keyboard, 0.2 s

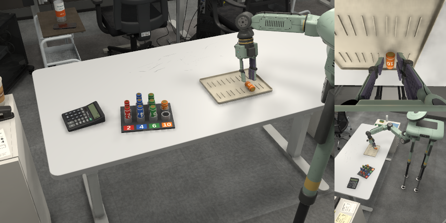R 349 904 1436, 11 95 -29, 93 0 37, 33. Base. Camera 956, -1 61 80, 100 1 0

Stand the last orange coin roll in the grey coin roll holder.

> f14
